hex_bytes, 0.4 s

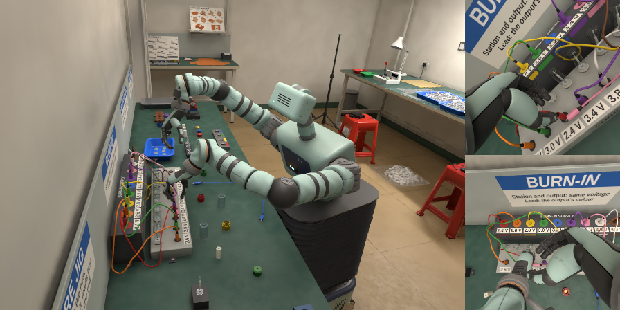R -170 446 957, 35 69 -63, -83 54 13, 30, tips 13 18 104, 20 60 105, 6 61 105. L -163 626 913, 0 100 1, 97 0 23, 21, tips 13 -22 105, 20 -56 105, 6 -56 105. Base. Camera 747, 2 45 89, 100 -5 0

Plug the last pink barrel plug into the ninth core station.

800800800800800800A1780080080080080080080080080085280B91B8007B5802BCA800800800800800800800800800800800800
